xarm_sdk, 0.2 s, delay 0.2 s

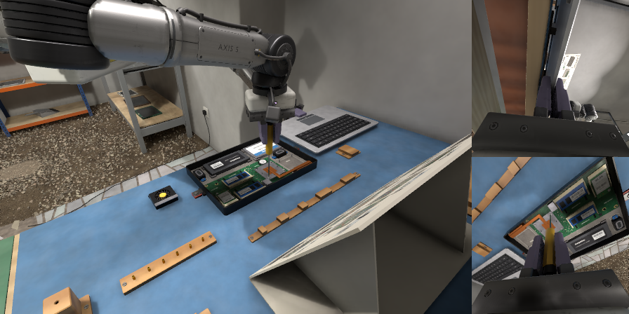R 582 -172 137, 0 0 -100, -92 -38 0, 16. L 639 231 12, 75 -66 0, 0 0 100, 5. Base. Camera 659 -672 406, -26 80 -54, 96 26 -7
right.set_servo_cartesian([582.4, -172.4, 137.5, 180.0, 0.0, -67.4])
right.set_gripper_position(145)
left.set_servo_cartesian([639.4, 230.8, 12.1, 90.1, 0.0, 48.8])
left.set_gripper_position(42)
base.move(0.0, 0.0, 0.0)

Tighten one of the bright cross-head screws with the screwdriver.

right.set_servo_cartesian([581.5, -171.8, 134.5, 180.1, 0.1, -86.6])
right.set_gripper_position(0)
left.set_servo_cartesian([639.2, 231.0, 12.4, 90.0, -0.2, 48.9])
left.set_gripper_position(0)
base.move(-0.1, 0.2, 0.0)
